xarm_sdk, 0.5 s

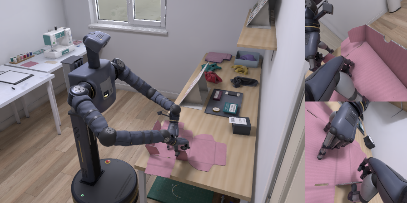R 646 -82 52, 31 0 -95, 39 91 13, 25, tips 18 21 105, 16 77 107, 6 44 74, -10 40 66, -21 39 60. L 532 26 12, 1 -1 -100, -13 99 -1, 75, tips 17 15 121, 14 -105 124, 6 -44 75, -10 -40 66, -21 -39 60. Base. Camera 905 -1248 1085, -31 81 -50, 93 36 -1
right.set_servo_cartesian([645.5, -82.4, 51.5, 172.4, 16.1, 154.8])
right.set_gripper_position(221)
right.move_thumb(18.1, 20.6, 105.1)
right.move_index(16.1, 77.3, 107.5)
right.move_middle(5.8, 43.8, 74.4)
right.move_ring(-9.9, 40.1, 66.3)
right.move_little(-20.9, 39.0, 59.7)
left.set_servo_cartesian([531.6, 26.2, 12.0, -179.6, 0.6, -172.4])
left.set_gripper_position(661)
left.move_thumb(16.9, 15.4, 121.3)
left.move_index(13.8, -104.6, 123.8)
left.move_middle(6.1, -43.9, 74.8)
left.move_ring(-9.7, -40.2, 66.3)
left.move_little(-21.3, -39.1, 59.9)
base.move(0.0, 0.0, 0.0)

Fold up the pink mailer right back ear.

right.set_servo_cartesian([647.3, -27.6, 15.5, 168.0, 15.5, 153.3])
right.set_gripper_position(227)
right.move_thumb(21.4, 18.0, 104.7)
right.move_index(16.0, 77.0, 107.5)
right.move_middle(5.8, 43.0, 74.1)
right.move_ring(-10.0, 40.2, 66.6)
right.move_little(-21.4, 39.0, 59.6)
left.set_servo_cartesian([531.2, 25.4, -3.1, -180.1, 0.0, -172.9])
left.set_gripper_position(541)
left.move_thumb(8.7, 7.0, 122.6)
left.move_index(18.3, -114.8, 119.5)
left.move_middle(6.1, -43.9, 74.7)
left.move_ring(-9.8, -40.2, 66.1)
left.move_little(-20.6, -39.1, 60.5)
base.move(0.1, 0.0, 0.0)
